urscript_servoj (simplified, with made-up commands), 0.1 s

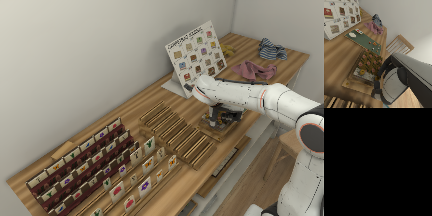R joints 19 -2 118 -62 77 77, 442 -269 866, -2 1 -100, -17 -98 -1, 8, tips 24 46 155, 25 88 157, 9 61 105, -14 58 93, -30 55 85. Torso joints 326. Base. Camera 92 475 1634, 52 -56 -65, -75 -66 -3
servoj([0.3382, -0.0415, 2.0593, -1.0863, 1.3395, 1.3381])
rq_move(240)
set_thumb([0.024, 0.046, 0.155])
set_index([0.025, 0.088, 0.157])
set_middle([0.009, 0.061, 0.105])
set_ring([-0.014, 0.058, 0.093])
set_little([-0.030, 0.055, 0.085])
set_torso([0.326])
set_base([0.000, 0.000, 0.0000])

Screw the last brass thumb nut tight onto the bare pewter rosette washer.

servoj([0.4088, -0.1775, 2.1940, -0.9735, 0.9959, 1.0964])
rq_move(241)
set_thumb([0.025, 0.046, 0.155])
set_index([0.024, 0.089, 0.156])
set_middle([0.009, 0.062, 0.105])
set_ring([-0.014, 0.057, 0.094])
set_base([0.000, 0.000, 0.0001])
